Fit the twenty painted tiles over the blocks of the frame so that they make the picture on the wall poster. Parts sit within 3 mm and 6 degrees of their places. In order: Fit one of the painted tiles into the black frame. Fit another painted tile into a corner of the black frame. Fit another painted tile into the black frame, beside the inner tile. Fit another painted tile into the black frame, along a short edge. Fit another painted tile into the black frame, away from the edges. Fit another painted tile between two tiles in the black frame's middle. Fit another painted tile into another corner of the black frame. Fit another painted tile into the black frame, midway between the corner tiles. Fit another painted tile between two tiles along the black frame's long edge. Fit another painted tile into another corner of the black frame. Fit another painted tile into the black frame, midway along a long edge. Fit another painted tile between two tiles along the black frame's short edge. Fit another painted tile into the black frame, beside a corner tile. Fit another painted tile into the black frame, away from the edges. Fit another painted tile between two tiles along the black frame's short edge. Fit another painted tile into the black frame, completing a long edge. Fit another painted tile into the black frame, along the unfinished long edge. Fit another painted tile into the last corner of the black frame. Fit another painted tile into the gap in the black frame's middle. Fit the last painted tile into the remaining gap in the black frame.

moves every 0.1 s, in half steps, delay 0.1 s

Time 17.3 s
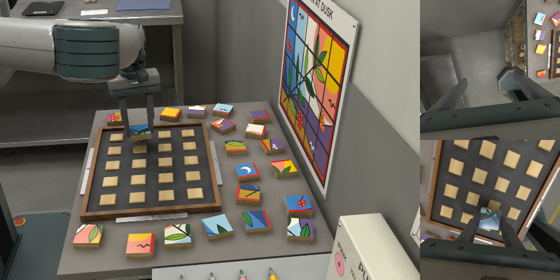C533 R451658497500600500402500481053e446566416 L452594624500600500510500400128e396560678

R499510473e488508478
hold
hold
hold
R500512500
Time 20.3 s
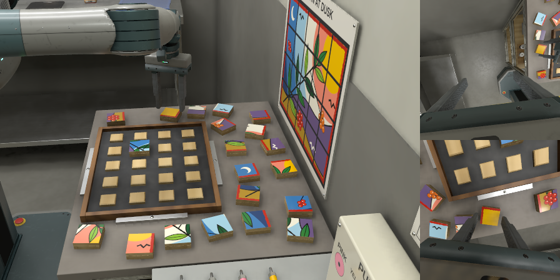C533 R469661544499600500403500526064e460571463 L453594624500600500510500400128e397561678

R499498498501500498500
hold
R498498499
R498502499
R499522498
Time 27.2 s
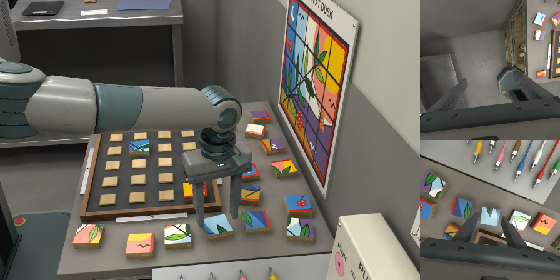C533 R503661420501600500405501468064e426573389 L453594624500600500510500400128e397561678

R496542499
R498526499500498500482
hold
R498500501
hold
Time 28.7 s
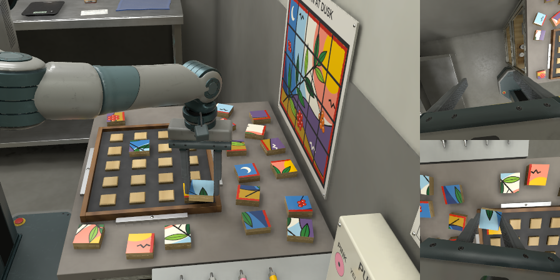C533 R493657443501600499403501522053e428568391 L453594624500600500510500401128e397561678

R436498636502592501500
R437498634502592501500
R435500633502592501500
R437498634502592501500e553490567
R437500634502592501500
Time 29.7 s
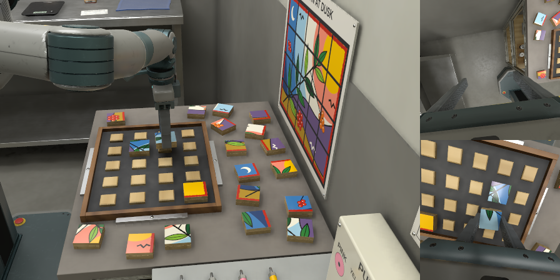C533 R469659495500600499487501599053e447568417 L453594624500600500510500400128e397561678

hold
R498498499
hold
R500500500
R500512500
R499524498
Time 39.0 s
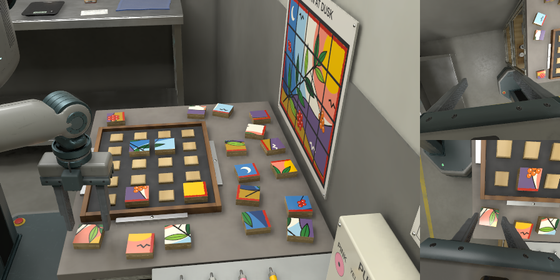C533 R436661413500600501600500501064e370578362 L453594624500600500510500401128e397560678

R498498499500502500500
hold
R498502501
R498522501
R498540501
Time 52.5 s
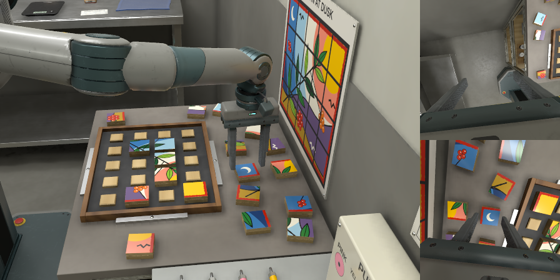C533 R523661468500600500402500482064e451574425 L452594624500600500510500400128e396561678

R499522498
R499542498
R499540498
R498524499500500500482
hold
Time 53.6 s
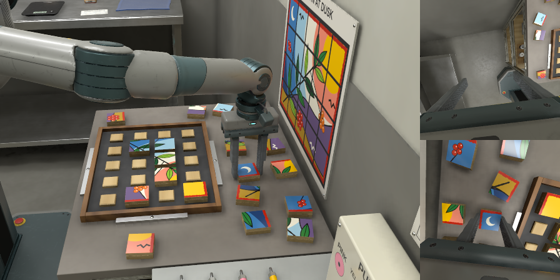C533 R523667468500600500402500481053e452578426 L453594624500600500510500400128e396561678

R465452534500466500500e499470498
R443466563500442500500e501474502
R426474585500422500500e501478504
R413484600501408502500e503484511
R408490605501402502500e508490521
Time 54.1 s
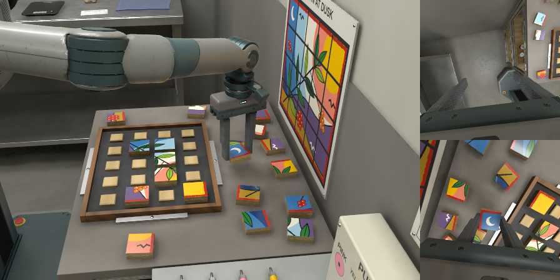C533 R513657480501600499415501447053e451570424 L453594624500600500510500401128e397561678

R405496606501400502500
R405500608499400502500
R407502606500400500500
R410506603500404500500
R423512586502420501500
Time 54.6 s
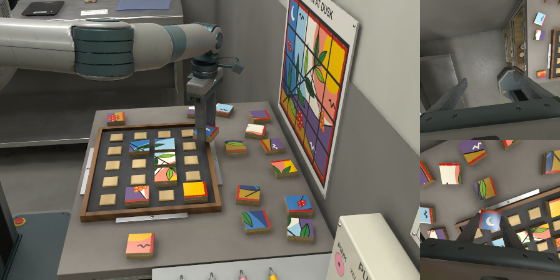C533 R493657503501600500476500403053e454569432 L453594624500600500510500400128e397561678

R440518564501440502500
R465516536501464502500
hold
hold
hold
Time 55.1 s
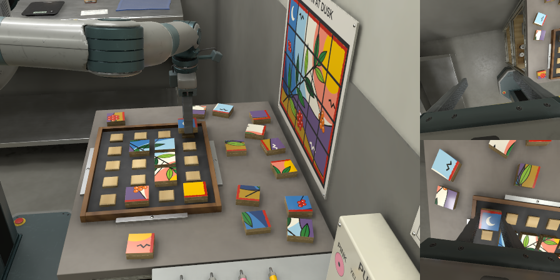C533 R484660514500600500511500401053e456571436 L453594624500600500510500400128e397561678

hold
R499512498
R499524498
R499530498
R499526498
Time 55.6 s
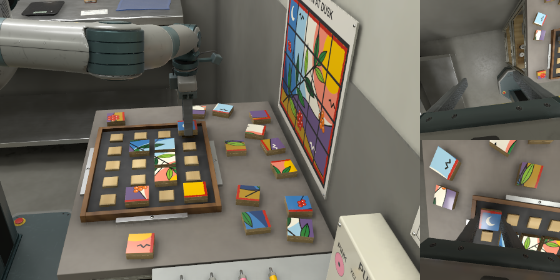C533 R484663514500600500511500401053e456573437 L453594624500600500510500400128e397561678

R499516498
R498508499501500498515
R498502499500500500504
hold
R498500499500500500500
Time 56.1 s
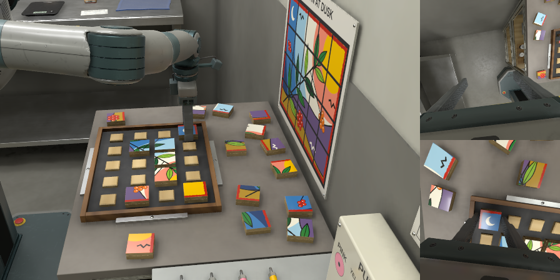C533 R484666514500600500511500401057e456574437 L453594624500600500510500400128e397561678

R498494499
R497472497e499480498
R501448498500502500507
R521444500501506498500
R547456503501510496500
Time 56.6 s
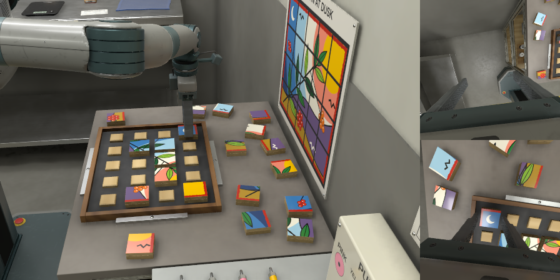C533 R485659514500600500509500400064e456570437 L452594624500600500510500400128e397561678

R586476506500518494500
R619488507501524490500
R637496508499528487500
R643498508499530487500
R643506508498530487500
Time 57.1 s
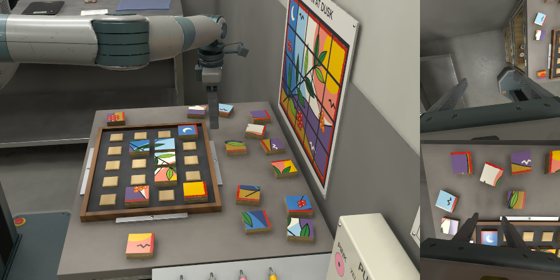C533 R509656516506600500492500400064e458571447 L453594624500600500510500400128e397561678

R637514508498530485500
R614522508498524487500
R586522504499518489500
R550518500
R521508498500506494500
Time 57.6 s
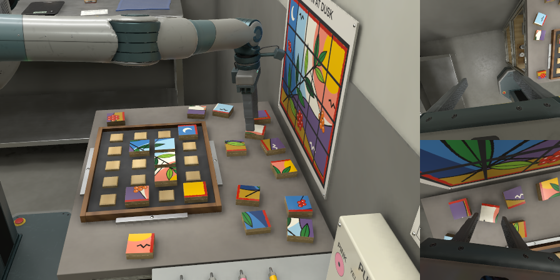C533 R533660518512599497476500403064e460578465 L453594624500600500510500400128e397561678

hold
hold
hold
R498522499
R498542499
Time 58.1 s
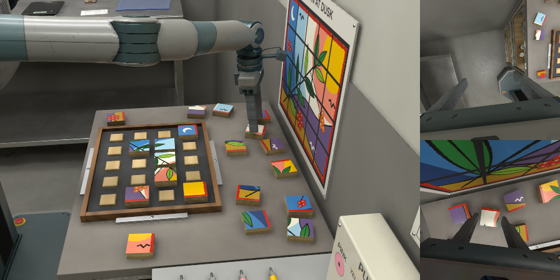C533 R533662518514599496474500403064e460578465 L453594624500600500510500400128e397561678

R496544499
R498524499
hold
hold
hold
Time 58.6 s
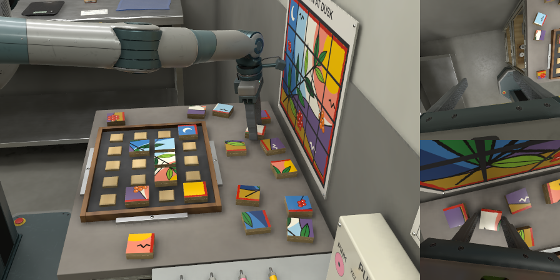C533 R533668518514599496474500403064e460582466 L453594624500600500510500400128e397561678

R497498497500500500482
hold
hold
hold
R499484498
R499456498500500500504
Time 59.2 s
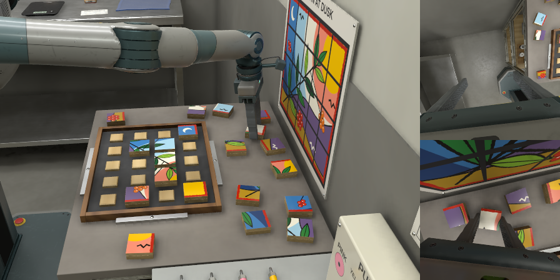C533 R533668518513599496474500403053e460582466 L453594624500600500510500400128e397561678

R490440491500498500500e500462485
R473446478500494500500e498460458
R448460456500488500500e492460419
R423470436502482501500
R402480420501478502500
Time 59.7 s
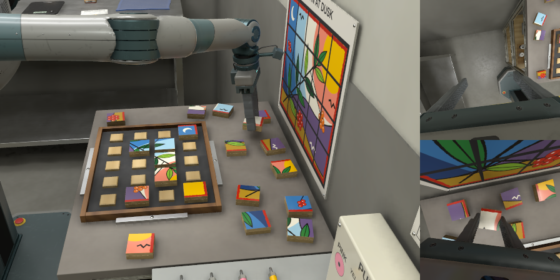C533 R528658514515599497479500402053e459572453 L453594624500600500510500400128e397561678

R392488411501476502500
R389494410501476502500
R389498410499476502500
R390500412499476504500
R391504410499476504500
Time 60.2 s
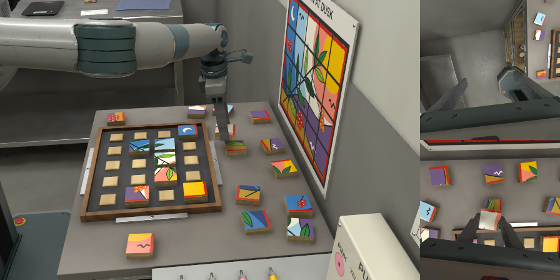C533 R506656495516599500497500400053e450568422 L453594624500600500510500400128e397561678

R400510419499478504500e448502404
R419520433499484502500e455502425
R446520457499488502500e471506454
R471514477
hold
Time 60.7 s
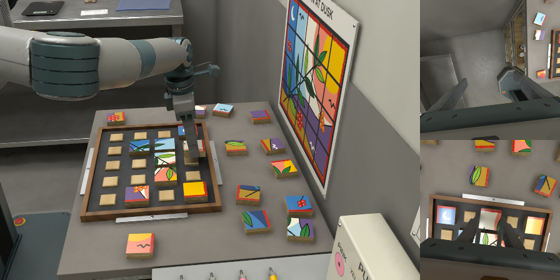C533 R488659481514599502510500401053e441568407 L452594624500600500510500401128e397561678

hold
hold
hold
R498514499
R496526499
R496532499
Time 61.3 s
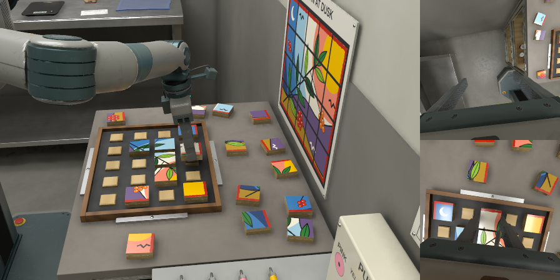C533 R487661480514599502511500401053e441570407 L453594624500600500510500400128e397561678

R498526499
R498516499
R498508499500500500514
R498502499500500500504
hold
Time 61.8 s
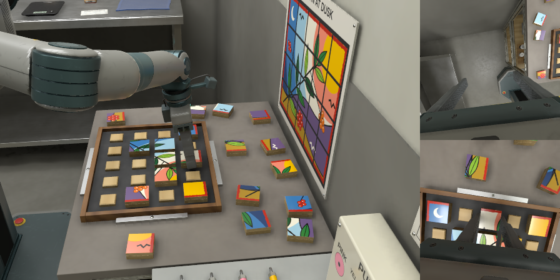C533 R487665480514599501511500401053e441572407 L453594624500600500510500400128e397561678

hold
R498494499
R498470499
R502448499501500498507
R520444495501500496500
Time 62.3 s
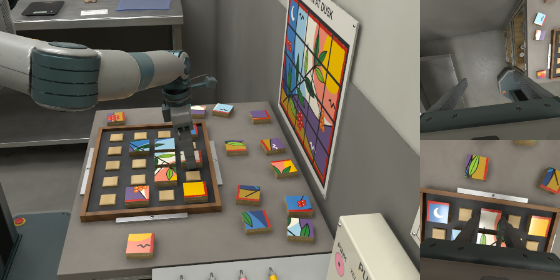C533 R487663480514599501511500401057e441570407 L453594624500600500510500400128e397561678

R544456492501498496500
R582474488502496492500e513488520
R615488485501494490500e519500528
R632496482501494488500e525512536
R639498480502494486500e528518541
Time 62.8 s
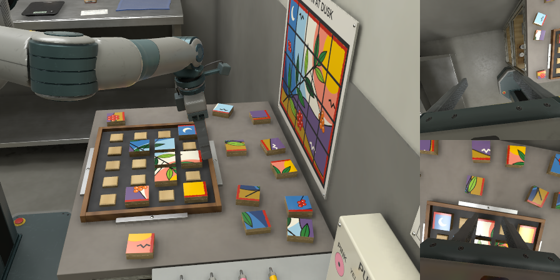C533 R503656478518598503513500401064e443568410 L453594624500600500510500401128e397561678

R639496480502494486500
R639498480502494484500
R637504479501494484500
R630514481502494486500
R611522484501494488500
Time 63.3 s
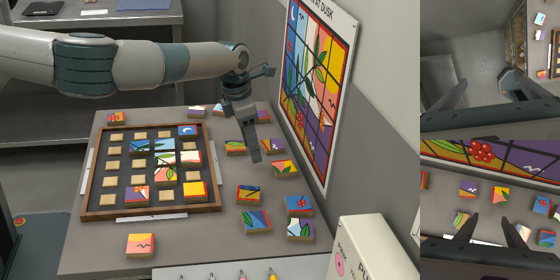C533 R533656474527596506518501402064e450573421 L453594624500600500510500400128e397561678

R583524486501496490500
R548518493500498492500
hold
hold
hold
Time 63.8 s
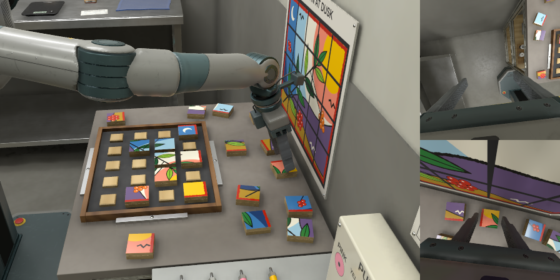C533 R547660472531595507520501402064e453578428 L453594624500600500510500400128e397561678

hold
R498522499
R498542499
R498542499
R498524499500500500482
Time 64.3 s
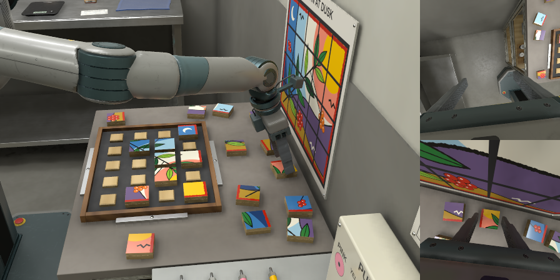C533 R548665472532595507520500402064e453581428 L453594624500600500510500400128e397561678

hold
hold
hold
R499494498
R499472498
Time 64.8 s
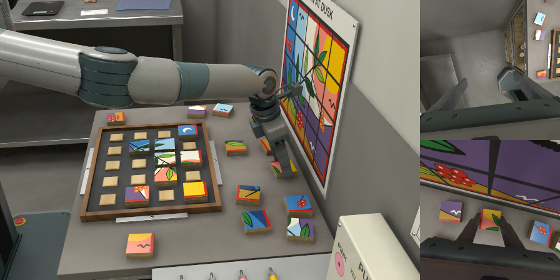C533 R548667472531595507520500402053e453582429 L453594624500600500510500400128e397561678

R494448498501502498504
R474440495501518498500
R450452492500538500500e489454474 Le505500497
R427468487500558500500
R413478485499570502500
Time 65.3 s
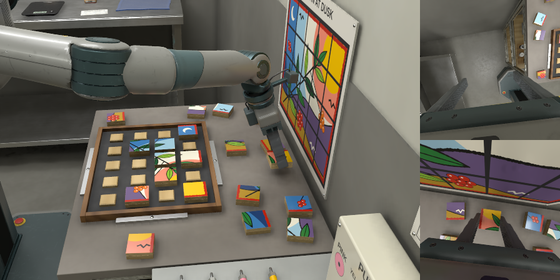C533 R541657471533594501502500400053e450573423 L453594624500600500510500400128e396561678

R399486483499580502500e485478473
R389490481499588502500e488488478
R381494480499596502500e493492488
R373496478499604502500e497492495
R367500478499608502500e499498498
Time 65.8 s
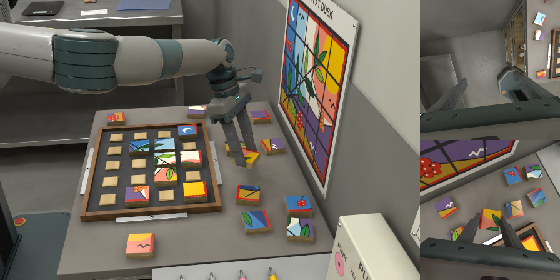C533 R517655467527594480439501421053e447569417 L453594624500600500510500400128e397561678

R365502478499610502500e497502495
R369506479499606502500e496506493
R388514483499590502500
R415520486499570502500
R448516491499542502500
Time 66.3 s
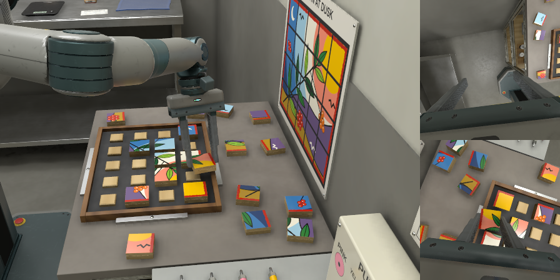C533 R493657464509594468403501477053e446569415 L453594624500600500510500400128e397561678

hold
hold
hold
R498500499
R498512499
R498524499
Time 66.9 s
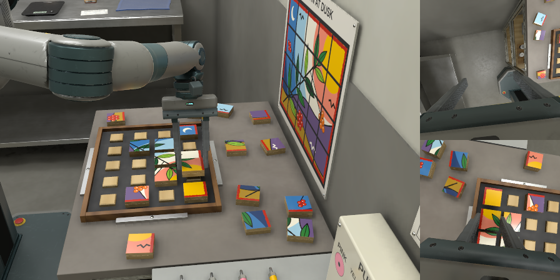C533 R489659463504594467401500490053e446571414 L453594624500600500510500400128e397561678

R498528499
R498524499
R498516499
R498510499502500501514
R498504499502500501504
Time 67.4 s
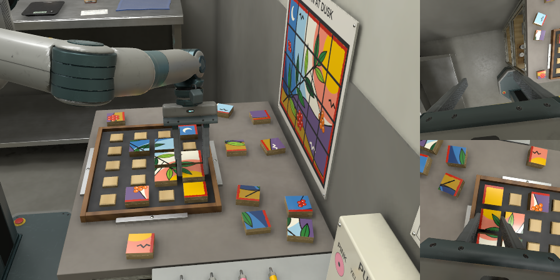C533 R489664463504594467401500490053e446574415 L453594624500600500510500400128e397561678

hold
hold
R498492499
R498470499
R502448499501500498507
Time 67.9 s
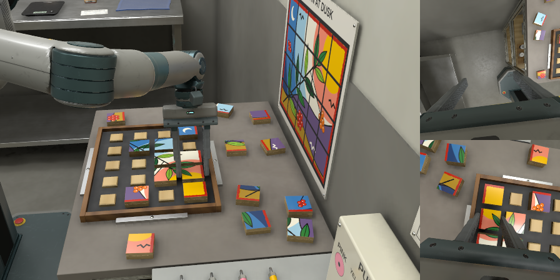C533 R489663463503595468401500490057e446574414 L453594624500600500510500400128e397561678

R520446489506504500500
R543460475512510501500
R575480457522518502500
R601496444531522501500
R618510436535526500500
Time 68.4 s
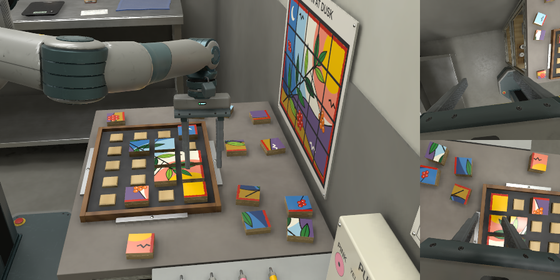C533 R498656459501597476400500496064e444571412 L452594624500600500510500400128e397561678

R621518435534526497500
R603526444528522496500
R579526456523516494500
R547520474
R520510489506504495500
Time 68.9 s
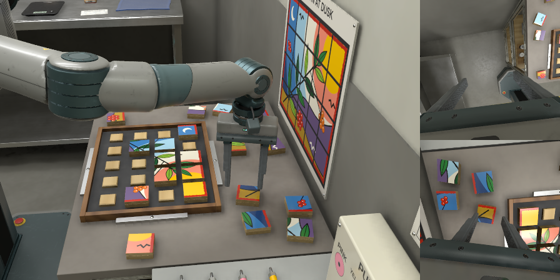C533 R521661446499600499401499513064e445579412 L453594624500600500510500400128e397561678

hold
R498498499
R498498499
R498502499e504498507
R500522500e507508512
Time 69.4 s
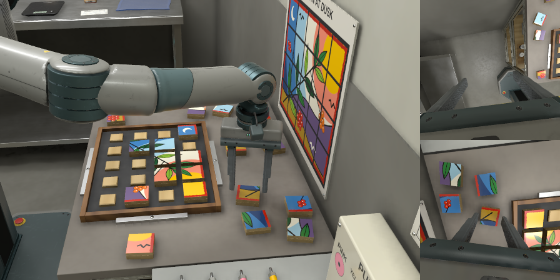C533 R522661446500600500401500514064e445579412 L453594624500600500510500400128e397561678

R499540502
R499540502
R498524499500502500482
R498508499
hold
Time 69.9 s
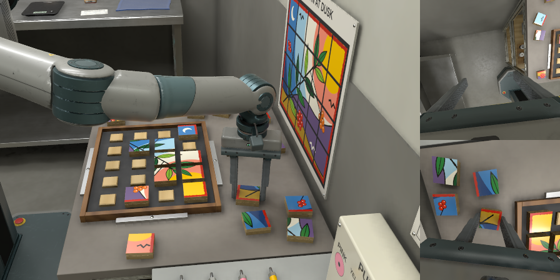C533 R522668446500600500401500515053e445582413 L453594624500600500510500400128e397561678

hold
R498494499
R498472499
R496446501500500500504
R478438512500508500500
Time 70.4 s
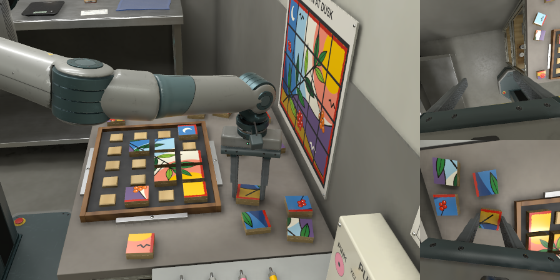C533 R522664446500600499401500515053e445580413 L453594624500600500510500400128e397561678

R454450530500518500500
R420466554500532500500
R394478572502544501500
R378486586502550501500
R370492590501554502500e482488476
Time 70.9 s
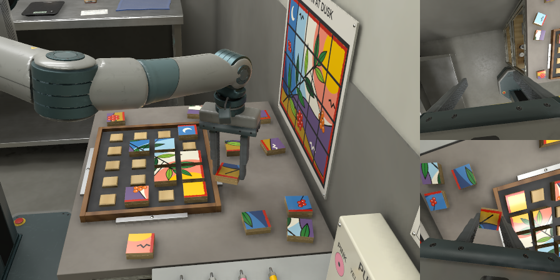C533 R506657458501600499408502538053e440575405 L453594624500600500510500400128e397561678

R368498591501554502500e494490492
R368500591501556502500e500494500
R367500593501556502500e506498508
R368498591501556502500e513500518
R368498591501554502500e521502529
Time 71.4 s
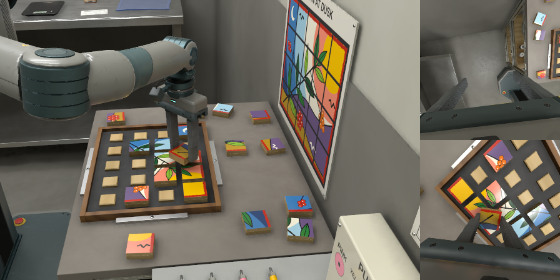C533 R477657478501600499431501573053e439573404 L453594624500600500510500400128e397561678

R368498591501554502500e527502537
R367500593501554502500
R367500593501556502500
R368500591502556501500
R373504588502554501500e548518587
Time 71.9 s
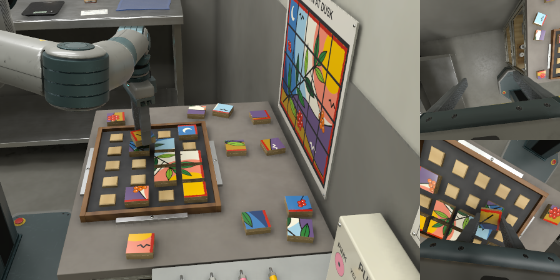C533 R449657498501600499467501594053e446574415 L453594624500600500510500400128e397560678

R392512573501544502500e542520587
R418520555501534502500
R452516530
R478510512
hold
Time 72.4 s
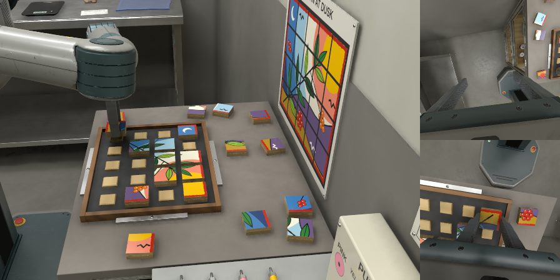C533 R433660509500600500489500599053e453578428 L453594624500600500510500400128e397561678

hold
hold
R500512500500502500500
R501524498
R499530498
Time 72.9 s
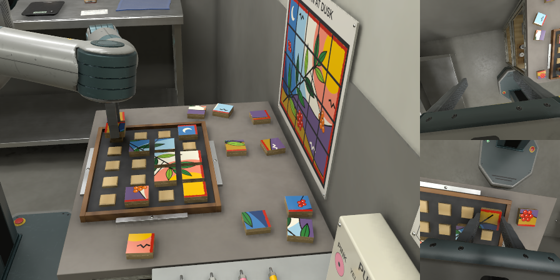C533 R433662509499600500490500599053e453580428 L453594624500600500510500400128e397561678

R499526498
R499518498
R498508499501500498514
R498502499500500500504
hold
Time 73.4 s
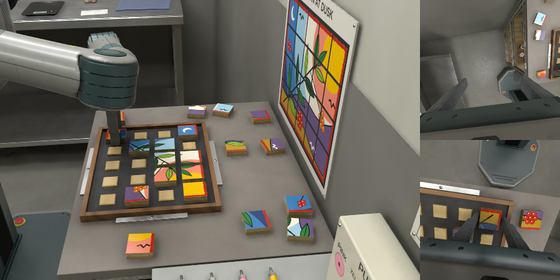C533 R433666509500600500490500599057e453583428 L453594624500600500510500400128e397561678

R498500499500500500500
R499494498
R499472498
R497448503500500500507
R493444525500498500500e513458529
